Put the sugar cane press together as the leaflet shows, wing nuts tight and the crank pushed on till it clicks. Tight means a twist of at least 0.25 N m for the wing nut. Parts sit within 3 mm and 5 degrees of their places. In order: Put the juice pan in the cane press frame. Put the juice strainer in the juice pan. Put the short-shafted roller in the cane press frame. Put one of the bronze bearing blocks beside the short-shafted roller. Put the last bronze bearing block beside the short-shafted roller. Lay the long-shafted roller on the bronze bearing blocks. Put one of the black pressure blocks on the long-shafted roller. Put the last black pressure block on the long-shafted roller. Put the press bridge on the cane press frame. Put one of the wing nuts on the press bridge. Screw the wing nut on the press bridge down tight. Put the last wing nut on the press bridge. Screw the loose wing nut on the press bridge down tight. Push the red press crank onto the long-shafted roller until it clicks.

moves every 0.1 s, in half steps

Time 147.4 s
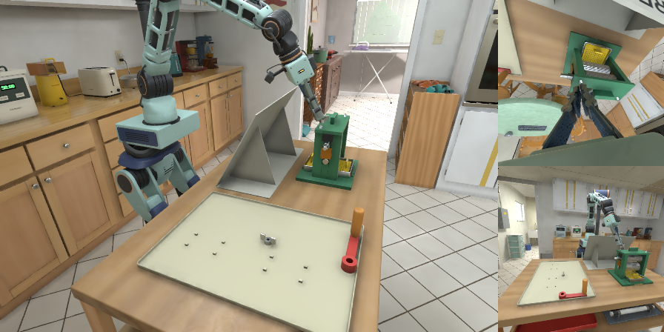C527 R552566463547588504492500600004e444475495

R495508504
R497510503
R498512501
R500512500
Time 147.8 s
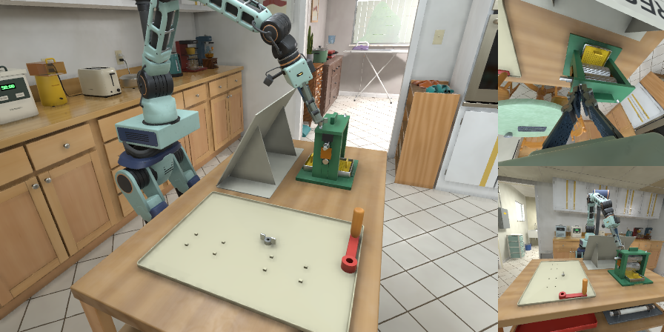C527 R551568464547588504492500600004e444475495

R500510500
R500506500
hold
hold
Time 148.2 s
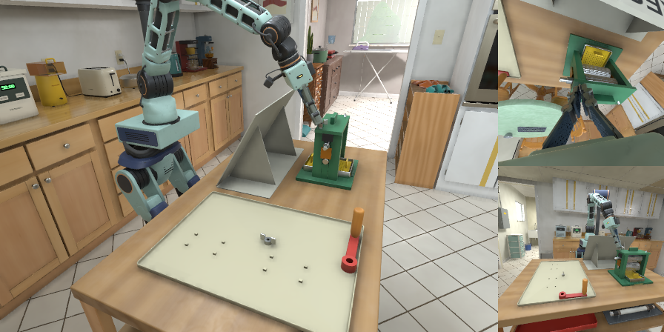C527 R552570464547588504492500600004e444475495

R500500500500500500512
R500498500
R500480500
R501466497500500500483
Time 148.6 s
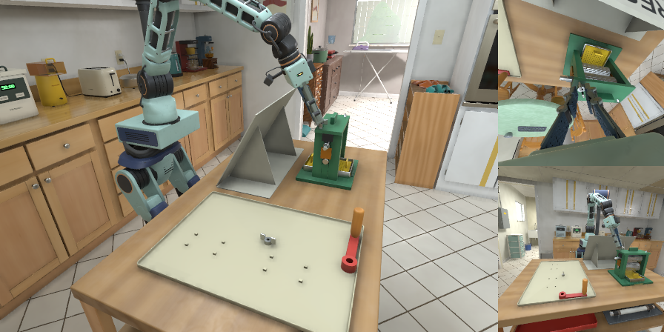C527 R552567464547588504492500600018e444475495

R507472486
R517490473
R524512468
R521526472
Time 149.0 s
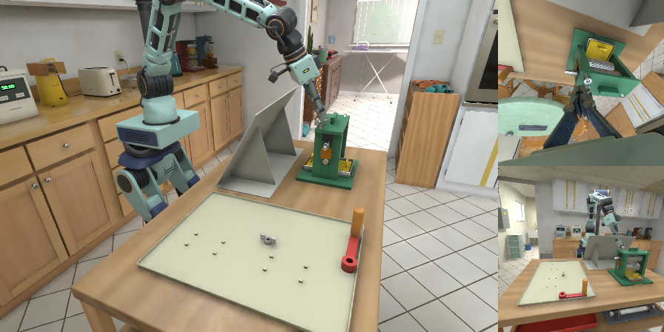C527 R554565459547588504492500600000e446477493

R512530482
R504526494
R499516503
hold
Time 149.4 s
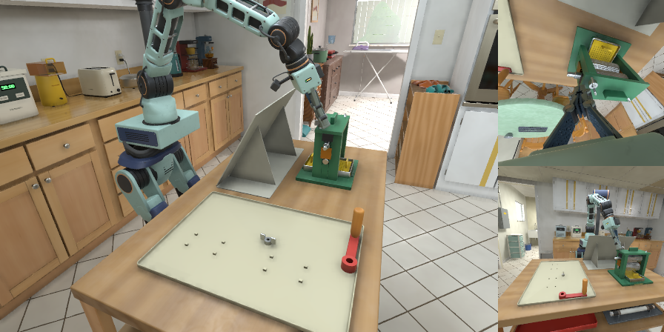C527 R556571457547588504492500600000e449480490

hold
hold
R489500500500502500500
R477500503501504502500
